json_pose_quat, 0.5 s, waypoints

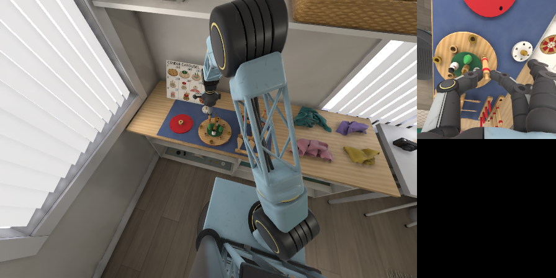R 637 385 174, 6 1 -100, 96 26 6, 10, tips 0 -18 175, 30 95 176, 0 15 177, -30 104 173. Base. Camera 5 221 898, 49 13 -86, 26 -96 0
{"arm": {"position": [0.637, 0.385, 0.174], "rotation": [0.019, 0.610, 0.792, 0.024], "gripper": 0.010, "thumb": [0.000, -0.018, 0.175], "index": [0.030, 0.095, 0.176], "middle": [0.000, 0.015, 0.177], "ring": [-0.030, 0.104, 0.173]}, "base": [0.000, 0.000, 0.000]}

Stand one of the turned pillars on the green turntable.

{"arm": {"position": [0.638, 0.385, 0.170], "rotation": [0.019, 0.609, 0.792, 0.025], "gripper": 0.000, "thumb": [0.000, -0.006, 0.170], "middle": [0.000, -0.004, 0.169], "ring": [-0.030, 0.108, 0.170]}}
